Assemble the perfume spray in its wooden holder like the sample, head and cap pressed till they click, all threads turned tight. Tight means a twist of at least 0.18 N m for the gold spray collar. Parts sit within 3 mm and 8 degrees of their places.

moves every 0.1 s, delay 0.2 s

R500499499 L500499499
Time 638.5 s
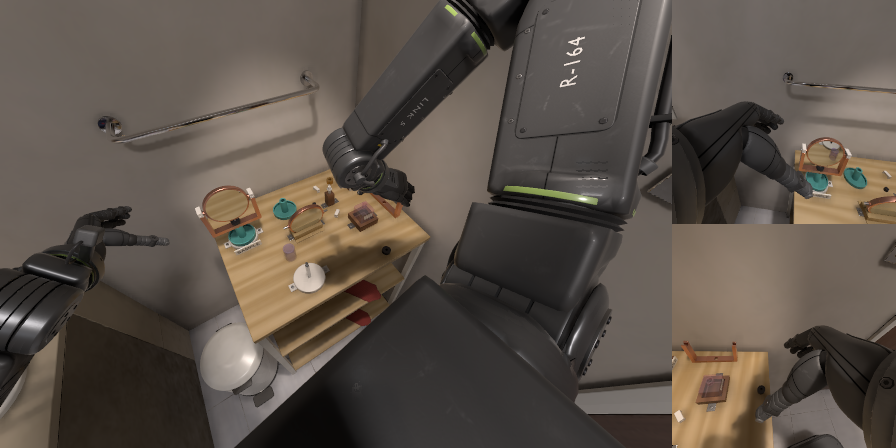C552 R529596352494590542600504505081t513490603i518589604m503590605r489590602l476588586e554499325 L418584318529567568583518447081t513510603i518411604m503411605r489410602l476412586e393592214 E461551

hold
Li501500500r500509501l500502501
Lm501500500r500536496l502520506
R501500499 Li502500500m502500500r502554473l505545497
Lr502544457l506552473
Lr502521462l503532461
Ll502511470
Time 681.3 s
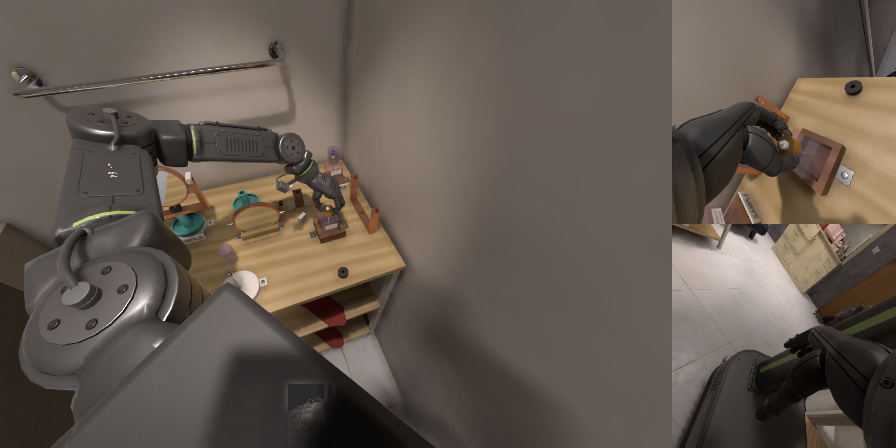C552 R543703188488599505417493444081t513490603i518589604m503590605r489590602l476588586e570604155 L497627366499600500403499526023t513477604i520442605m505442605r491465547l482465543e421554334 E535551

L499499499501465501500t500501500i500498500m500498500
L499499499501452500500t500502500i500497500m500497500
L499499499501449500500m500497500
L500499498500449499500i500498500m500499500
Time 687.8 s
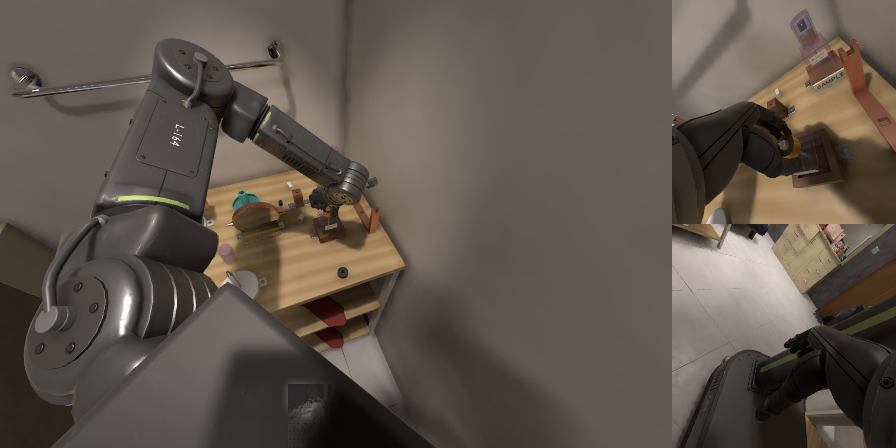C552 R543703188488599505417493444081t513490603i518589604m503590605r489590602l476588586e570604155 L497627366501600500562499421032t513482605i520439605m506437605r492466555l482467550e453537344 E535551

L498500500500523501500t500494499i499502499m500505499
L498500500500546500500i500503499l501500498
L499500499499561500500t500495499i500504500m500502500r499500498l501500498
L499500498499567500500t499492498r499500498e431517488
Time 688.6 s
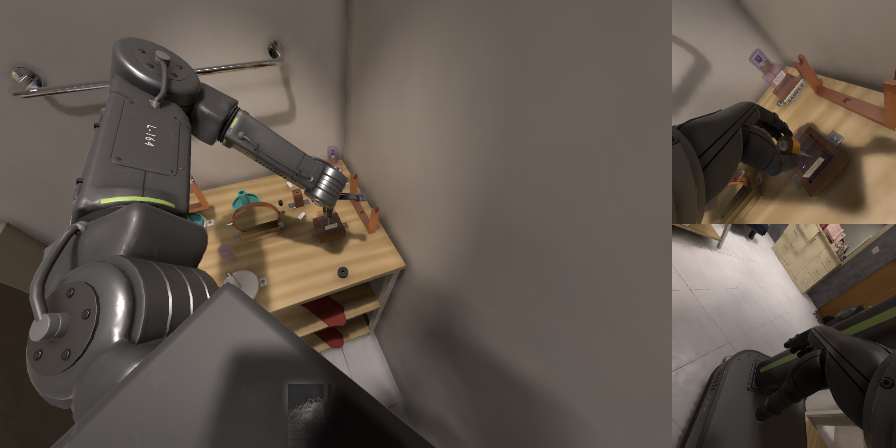C552 R543703188488599505417493444081t513490603i518589604m503590605r489590602l476588586e570604155 L497627366499600499502499400023t513477604i520442606m505441605r492466551l482467546e436539340 E535551

L498499500501560499500
L499499501501553498500r500499499e484507489
L499499502501548498500r500499499l500499499e494505496
L499499502501546498500e500507501
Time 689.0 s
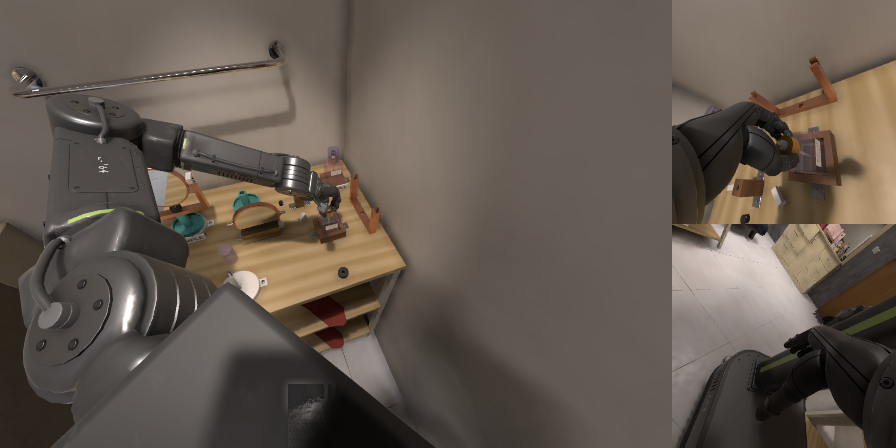C552 R543703188488599505417493444081t513490603i518589604m503590605r489590602l476588586e570604156 L497627365498600499430498429022t513476604i520443605m505441605r492466548l482466544e417550331 E535551

Re501500500 L500499502500546499500e505512504
L500499501500548499500
L501499500499554499500
L501499500499557498500
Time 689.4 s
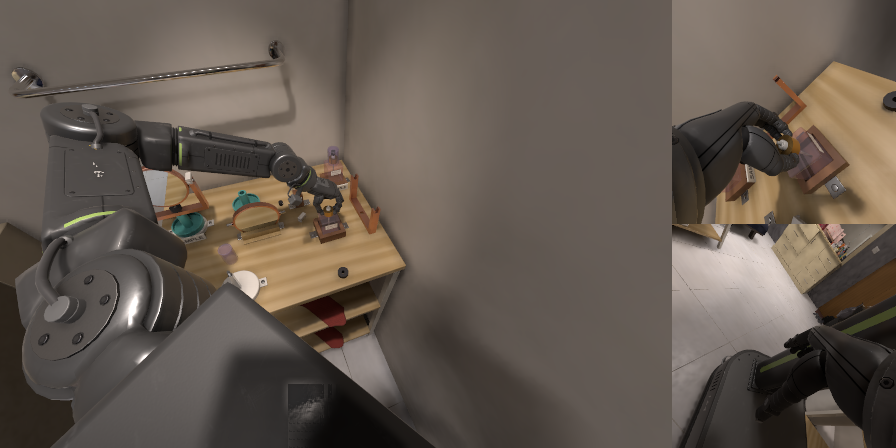C552 R543703188488599505417493444081t513490603i518589604m503590605r489590602l476588586e570604156 L497627366498600500402498479022t513477604i520443605m505441605r492465548l482465543e416552330 E535551

L502498499499543498500
L502498499499523498500
hold
Lt498492498i499504499m500504499r499499499
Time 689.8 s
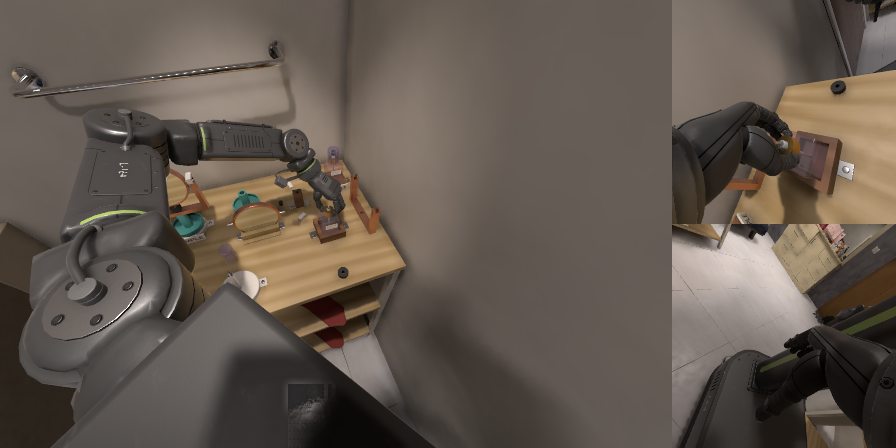C552 R543703188488599505417493444081t513490603i518589604m503590605r489590602l476588586e570604155 L497627366499600500408499540022t513477604i520443605m505441605r492465548l482465543e424555335 E535551

Lt498494498m500503499
Lt498495499i500503499
L500499499501498500500t500498500i500501500m500501500r501500500
L500499499501494500500t501500500i500499500m500499500r501501501
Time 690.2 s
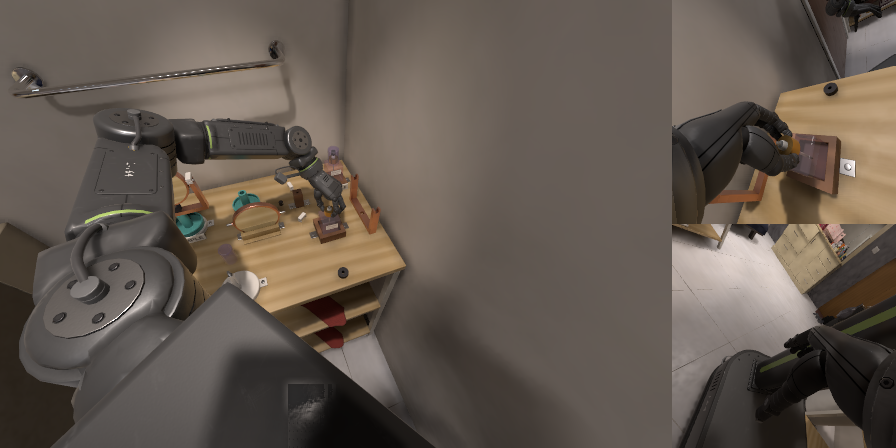C552 R543703188488599505417493444081t513490603i518589604m503590605r489590602l476588586e570604155 L497627366500600500411500546022t513477604i520443605m505441605r491464547l482465543e425556336 E535551

L499499499500478500500t501501500i500498500
L499499500500461501500t500501500i500498500m500498500
L499499499500451501500t500502500i500498500m500497500
L500499499501449500500t500502500i500498500
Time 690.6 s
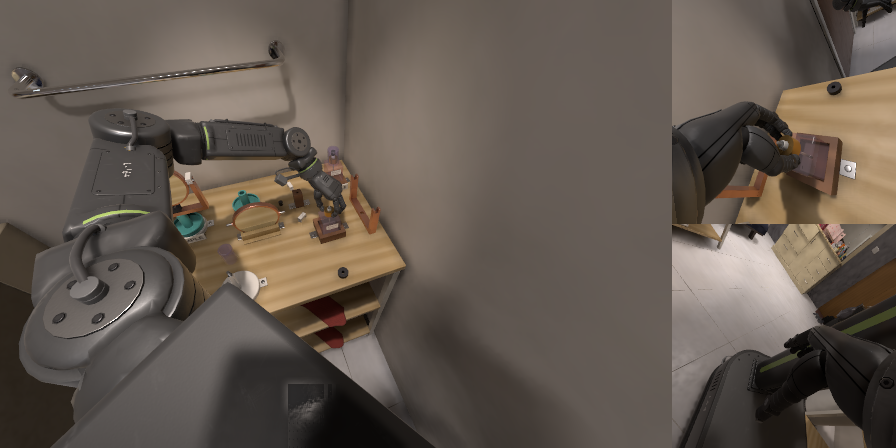C552 R543703188488599505417493444081t513490603i518589604m503590605r489590602l476588586e570604156 L497627366500600500409500542025t513478604i520442605m505440605r492465547l482465543e423556335 E535551

L500499498501450499500m500499500
L501499498500451498500m500501500
L501499498500451499500
L501499499500447499500t500502500r500500502l500501502
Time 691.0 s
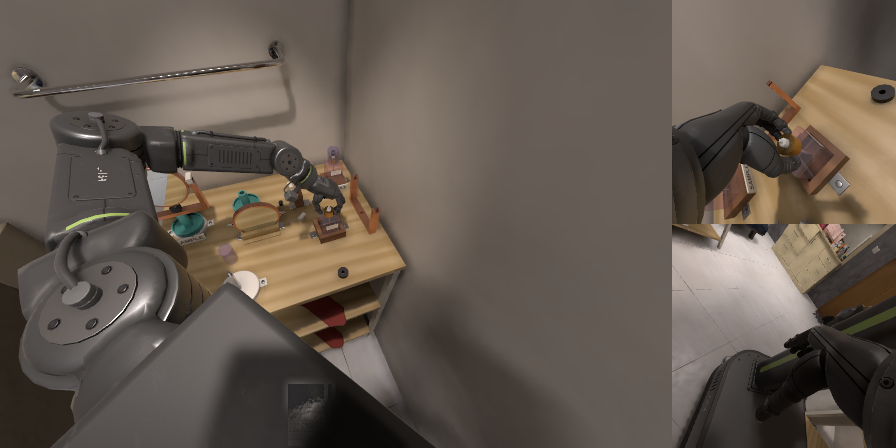C552 R543703188488599505417493444081t513490603i518589604m503590605r489590602l476588586e570604156 L497628366498600500402498478030t513480604i521438605m505437605r492465548l482465543e415554330 E535551

L501499501501441500500t500503500m500499500r500500503l501502502
L501498502502435499500l501502502e522505516
L501498502503432500500l500501502
L501498501503435500500r499500502e542502526
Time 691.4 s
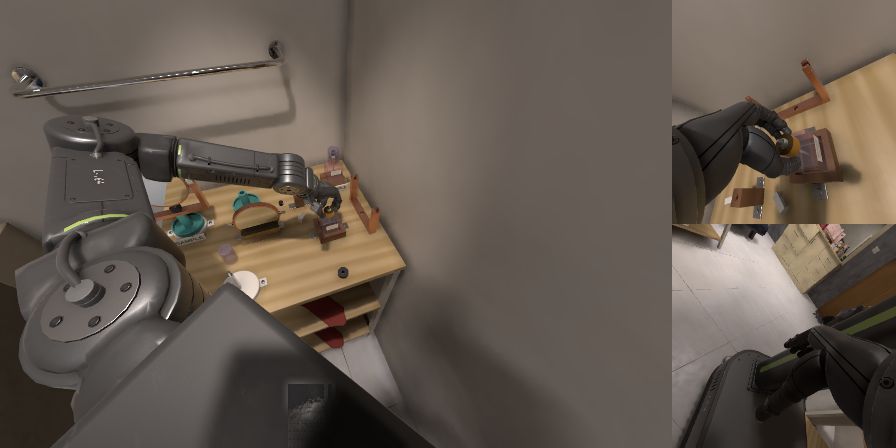C552 R543703188488599505417493444081t513490603i518589604m503590605r489590602l476588586e570604156 L497628365499600498435498424031t513482604i521438605m505438605r492465549l482466544e415555329 E535551

L502499499501442500500r499500503l500499503e552485529
Re500500500 L501500499500449501500t499501500r500500502l500500503e563460527
L499499500500450502500r500500502l500500503e573445523
L496497502501447503500t499500500i499500500r500501503e575448515
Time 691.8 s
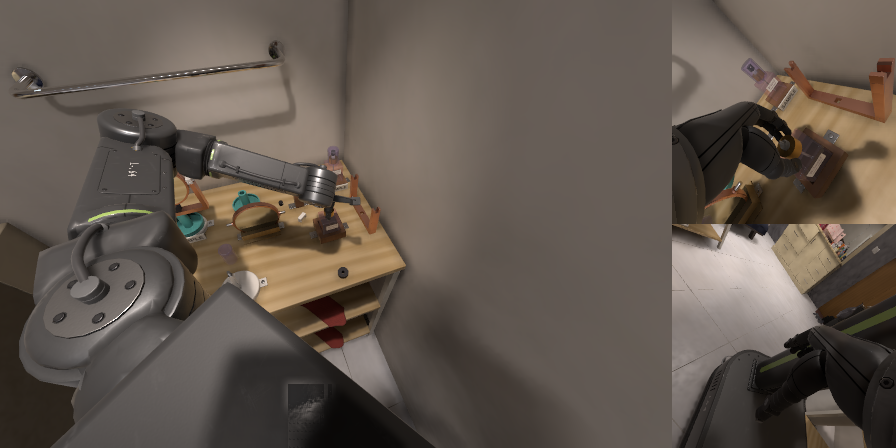C552 R543703188488599505417493444081t513490603i518589604m503590605r489590602l476588586e570604156 L498628366501600499507499400033t513483604i521438605m505437605r492465552l482467547e428555337 E535551

L496495502501451502500t500494500i499506500m501506500r500501502e563462507
L498496501501461502500t500489500i500510500m501511500e546476502
L499498501500476501500t500496500i500502500m500501500e528488500
L499500500500491501500t501492498i499503499m500502499r500500498l501500499
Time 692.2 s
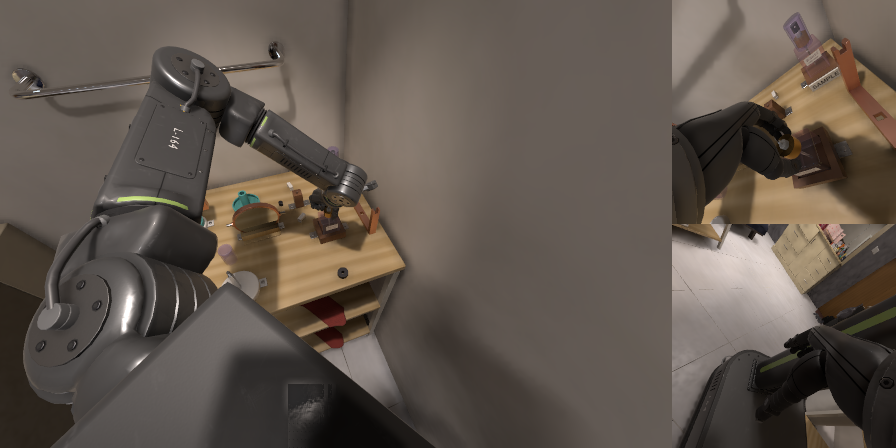C552 R543703188488599505417493444081t513490603i518589604m503590605r489590602l476588586e570604156 L497628366501600499557499418033t512484604i520438605m505437605r492466555l482467550e451539344 E535551

L499500500500513501500t503487496i499504498m499503497l501500498
L498500500500538500500i499506498m500505498r500500497
L499500500499557500500t502488497i499508498m500506498l501500498e456500494
L499500498499565500500m500505499r500500498l501500498e437511490
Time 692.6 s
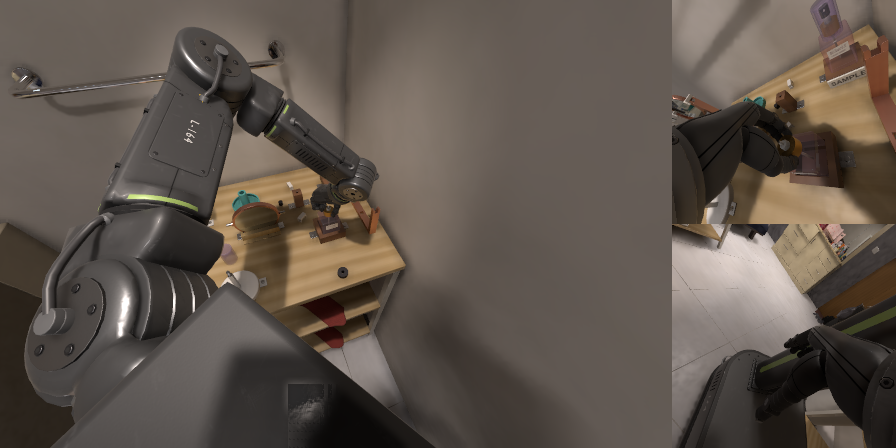C552 R542703188488599505417493444081t513490603i518589604m503590605r489590602l476588586e570604155 L497627366500600500574500433023t512478604i520442605m505442605r492466554l482467549e457535343 E535551

L500500498500567500500r500500498e424527484
L500500499500568499500r500500498l500500498e420535476
L499500499501568499500e426538470
L498500499501567499500r500500498l500500498e442531470
